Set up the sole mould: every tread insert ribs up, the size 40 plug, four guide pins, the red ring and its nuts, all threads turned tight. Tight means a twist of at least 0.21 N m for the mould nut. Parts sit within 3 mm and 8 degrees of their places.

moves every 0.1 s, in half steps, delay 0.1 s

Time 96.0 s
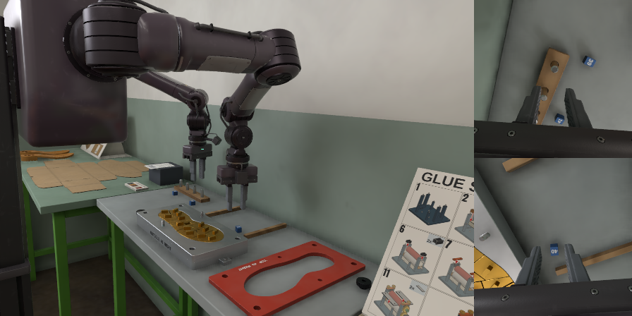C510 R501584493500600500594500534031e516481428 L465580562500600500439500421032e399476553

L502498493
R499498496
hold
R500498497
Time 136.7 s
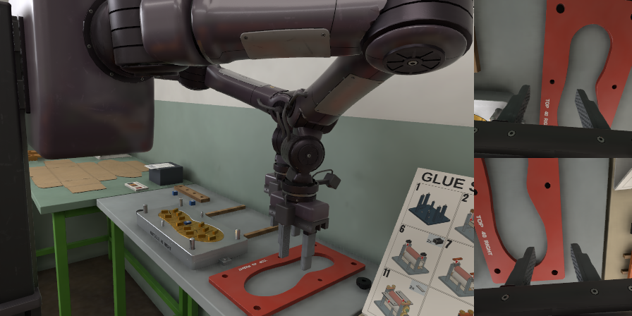C510 R529580406500600500560500420048e540479340 L530580446500600500560500420062e471485482

R496540498 L496540501
R494542499 L496542501
R496540501499502498500 L497540500
R497536500 L494536499
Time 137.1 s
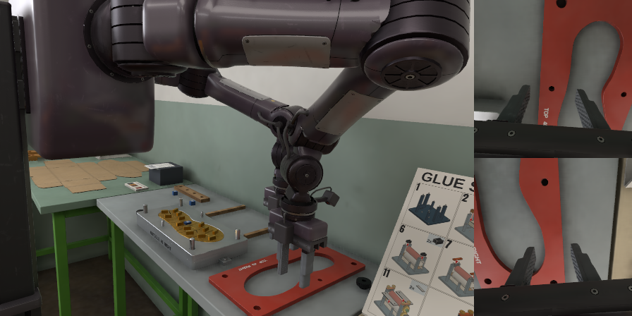C510 R529589406500600500560500420048e541483343 L530589446500600500560500420062e471490480

R497532500 L494532499
R497524500 L497524500
R496518498500500500460 L497516500500502500460
R497508500500500500460 L498506501502502499460
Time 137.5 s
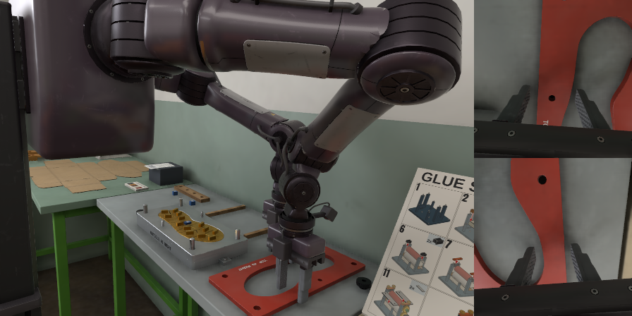C510 R529597406500600499559500419048e542486345 L530597446500600500560500420062e471494478

R497500500500498500460 L496502501502500499460
Re502494503
R497498500500500500468 L496498501
L496496501499500498460
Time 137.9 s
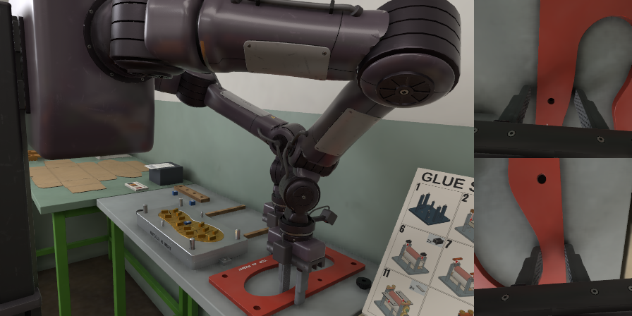C510 R529598406500600500560500420031e542486346 L530598446500600500559500420052e471495477

L497496502500500500490
L497496502500500500490
R497496500 L497494502500500500490
R497486500 L497484502
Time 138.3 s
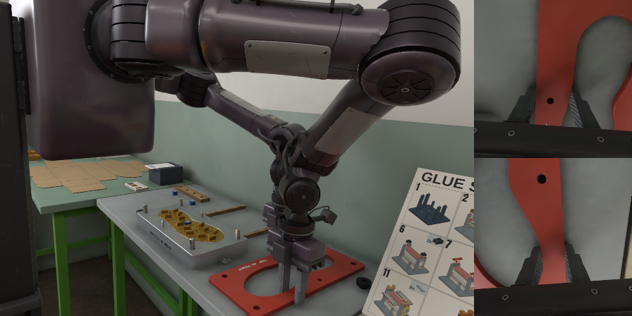C510 R529598406500600500560500420031e542486346 L530598445500600500559500419045e471495478

R497470500 L494470502500498500500
R495458504500496497500 L487456506500494500500
R490450510502492499500 L476448511502490499500
R485446520500482500500 L456444519500480500500
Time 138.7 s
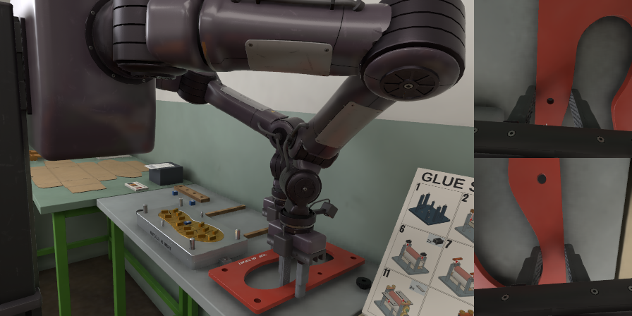C510 R529593406500600500561500421031e541484345 L529593446500600500561500420045e471492480

R480444529499472498500 L438444528499470498500e475462568
R474448541500464497500e511474543 L423444535499462498500e461450577
R468454550502458499500 L410448538500456500500e456448573
R467462554500456500500 L406458536498454501500
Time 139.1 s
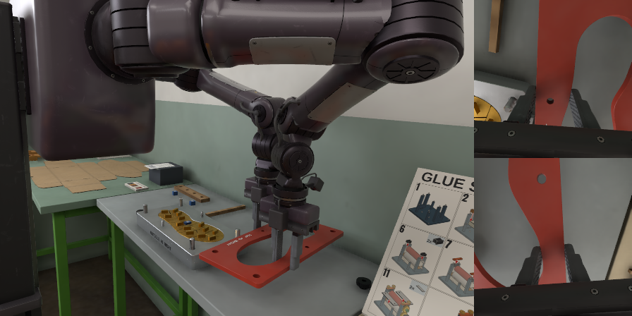C510 R525582412500600500577500436031e543480350 L517582451501600500576499435045e464484496

R468470556500456500500 L406468533498454501500
R469476560502456499500 L410474531500454500500
R467482564502456499500 L410482528501454502500
R464488567500456500500 L411488527500456503500e450466540
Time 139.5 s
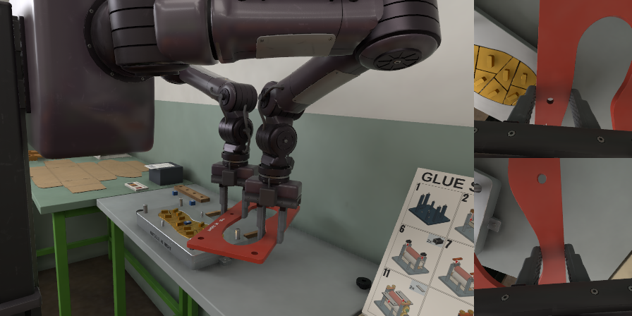C510 R518575425500600500594500467031e545476364 L497575459501600500594499466045e451480511

R462492571502456499500e490492587 L413494525498456501500e449470535
R461498574502456499500e485492588 L416498523500454503500e443496537
R458502576502456499500e480498587 L416502523500454503500e442512533
R455504579503456498500e474502587 L421506522500456503500e440508530
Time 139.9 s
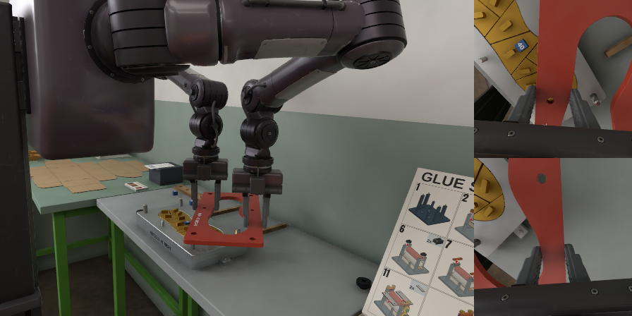C510 R510575441500600499600500502031e543475383 L479574465501600500600499502045e439477520

R452506578502456499500e465504589 L424508520500456503500
R451506580503456500500e459504586 L425508518500454503500
R448508579504458499500e457506578 L430508517501456502500
R453508570504464499500e453508570 L440510514501462502500
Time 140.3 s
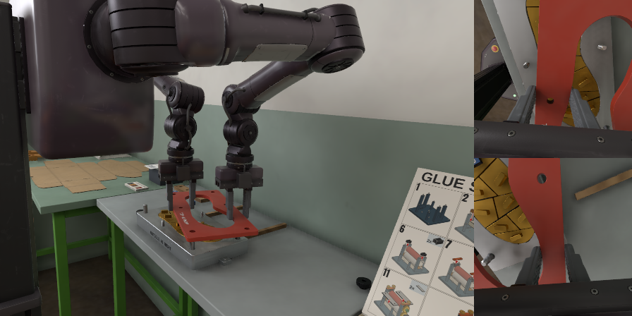C510 R500577459500600498593501537031e535475403 L462576470501600500593499537045e425479527

R461506557503470500500e456506558 L452508510498468501500
R473502540503480500500 L469506506498478501500
R483504521503488500500 L481506502500488503500
R493500508 L490500497500494503500
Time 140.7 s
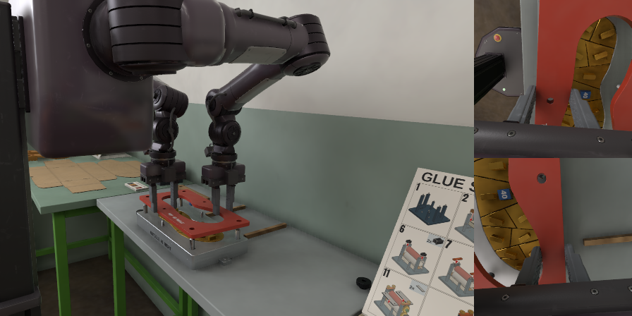C510 R491579472500600499581500559031e526476416 L451579474501600500581499559045e413482530

hold
L499496496
hold
hold
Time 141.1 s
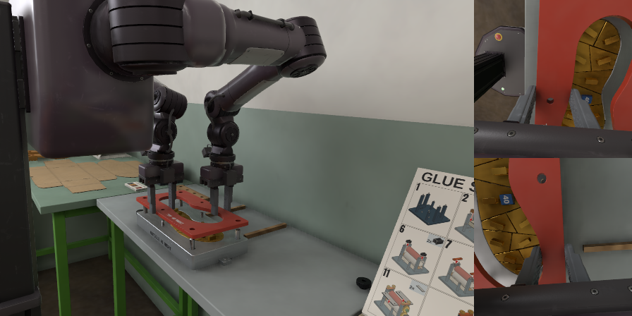C510 R491580473500600499579501561031e525477417 L450580474501600500580499561045e412482530

R500498497 L499498496
R502500496 L499502496
R502504496 L501504494
R501506494 L498506494
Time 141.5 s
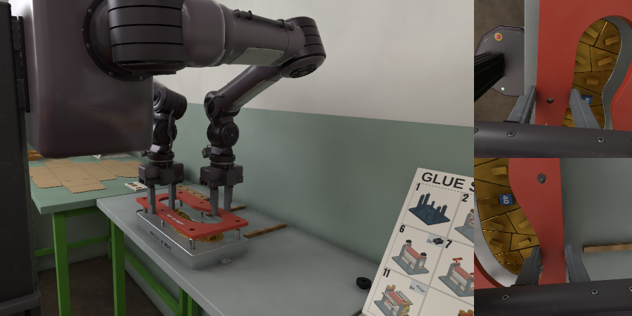C510 R491580473500600499579501561031e525477417 L450580474501600500580499561045e412483530

R500508497 L499508496501502502500
R500508497 L498508497
R499510498502502499500 L498510497
R499512498 L498512497
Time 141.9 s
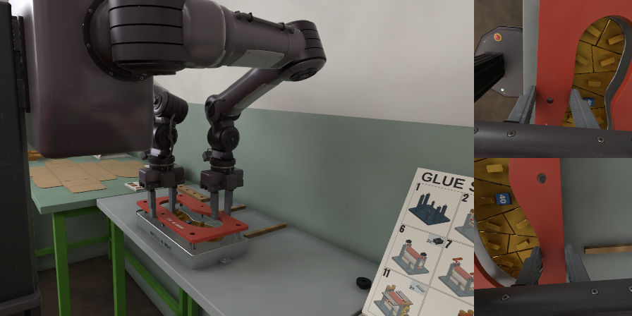C510 R491583473500600500579501561031e525479417 L451583474501600500580499560045e413484529

R500514497 L498514497
R500514497 L499512496
R500512497 L499510496
R500508497 L499508496
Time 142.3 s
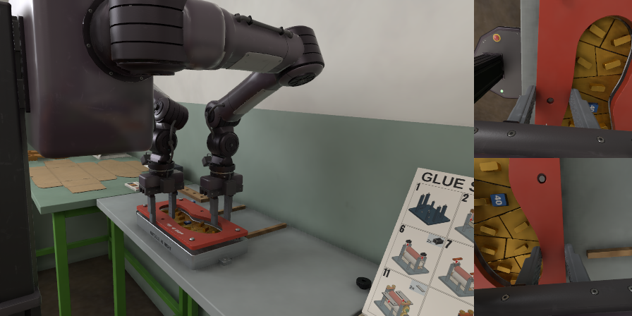C510 R491587473500600500579501561031e525481418 L450587474500600500580499560045e414486529

R500506497 L498506497
R499506498502502499510 L498506497500500500510
R500502497500502500506 L499504496498500501506
hold
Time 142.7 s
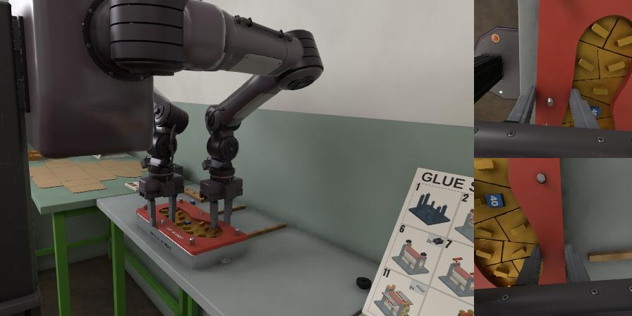C510 R491589473500600500580500560031e524483418 L450589474501600501580499560045e414488529

hold
hold
R499500498500500500500
R498498497 L499496498
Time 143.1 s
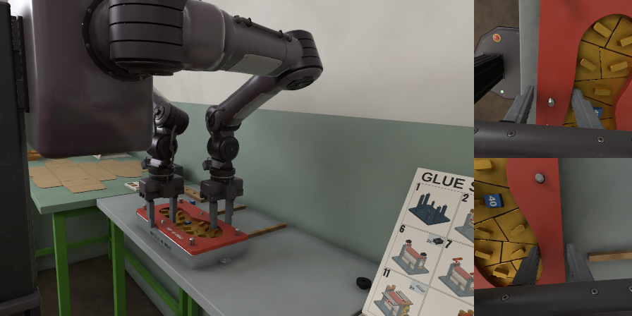C510 R491589473500600500580500560037e524483418 L450589474500600500580500560051e414488529

R499490496 L498488497
R499480496 L499480496
R500474497 L500476497
R500472497 L500472497
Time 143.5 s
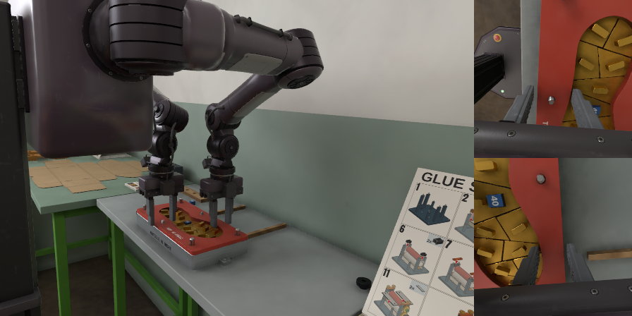C510 R491587473500600500580500560037e525482418 L450587474500600500580500560051e413487529

R499470496 L499470498
R498468497 L500470497
R500472497 L500474497
R500480497e500482500 L499480496
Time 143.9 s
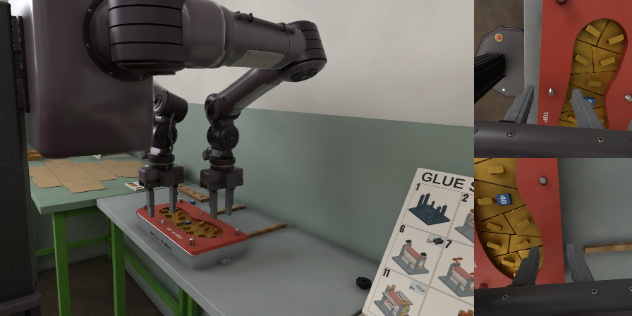C510 R491581473500600500580500560037e526478417 L450581474500600500580500560051e412484530

R500488497 L499488498
hold
hold
hold
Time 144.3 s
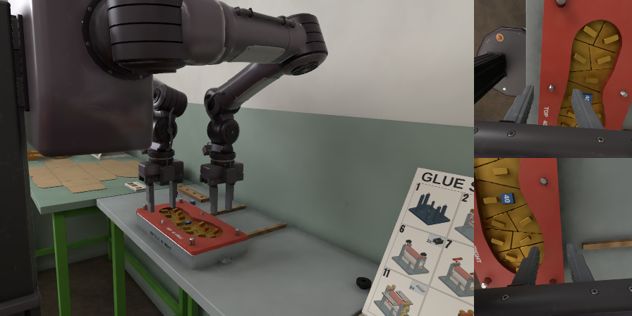C510 R491578473500600500580500560037e526476417 L450578474500600500580500560051e412482530

hold
L501498494
R501498494 L502498493
L502498493
hold
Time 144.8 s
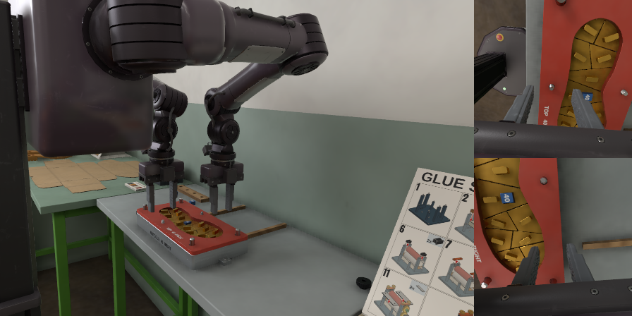C510 R491578473500600500580500560037e526476417 L451578473500600500580500560051e413482530

hold
hold
B500503500
B500510500
B500514500
